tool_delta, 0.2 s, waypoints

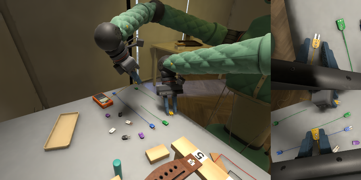R 4 249 516, 45 86 23, 46 0 -89, 16. L 158 397 498, 8 89 -45, -99 0 -16, 27. Camera 417, -1 50 87, 100 2 0

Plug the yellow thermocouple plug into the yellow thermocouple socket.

R500500500500500500484 L499499502500500500500
